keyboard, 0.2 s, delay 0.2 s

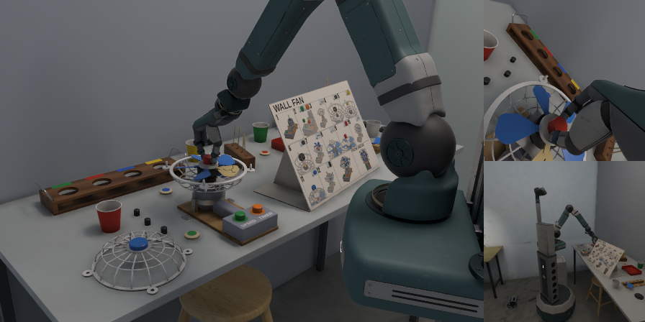R -74 434 1119, 5 100 5, -73 0 68, 10, tips 16 30 124, 16 64 125, 7 45 63. Base. Camera 580, 1 37 93, 100 -2 0

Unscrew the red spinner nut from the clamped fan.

> s1 i6 q9 l3 x10
